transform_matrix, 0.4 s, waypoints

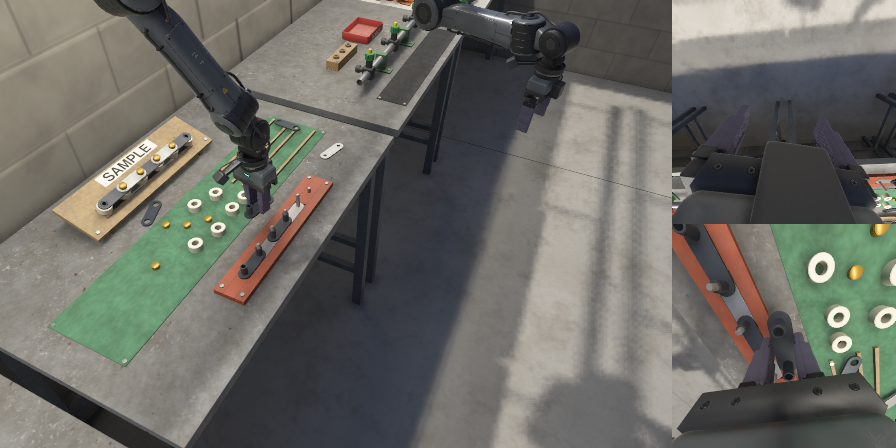R 139 -433 927, 0 -1 -100, -100 -9 0, 30. L 526 185 1041, 0 0 -100, 0 -100 0, 94. Base. Camera 831 -975 1726, -45 54 -71, 76 65 2
right matrix: 0.086 -0.996 -0.001 0.139 -0.996 -0.086 -0.007 -0.433 0.007 0.002 -1.000 0.927; gripper: 0.030
left matrix: 1.000 0.000 0.000 0.526 0.000 -1.000 0.001 0.185 0.000 -0.001 -1.000 1.041; gripper: 0.094
base: 0.000 0.000 0.000

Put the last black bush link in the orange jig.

right matrix: 0.269 -0.963 -0.001 0.158 -0.963 -0.269 -0.005 -0.299 0.004 0.002 -1.000 0.929; gripper: 0.000
left matrix: 1.000 0.000 0.000 0.526 0.000 -1.000 0.000 0.185 0.000 0.000 -1.000 1.041
